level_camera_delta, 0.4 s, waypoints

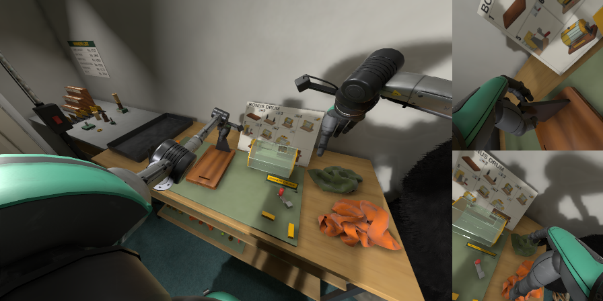R 278 259 360, 0 100 0, 56 0 83, 96, tips 15 -12 123, 21 106 124, 4 106 125, -13 107 122, -28 104 102. L -30 478 723, -28 95 12, -41 0 -91, 30, tips 15 -24 125, 24 -69 125, 6 -69 126, -10 -41 64, -21 -39 59. Base. Head 34 36. Camera 608, -1 62 78, 100 2 0

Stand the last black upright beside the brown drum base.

R500500500 L500480500500500500501t500500500i500500500m500500500r500501502l500500501
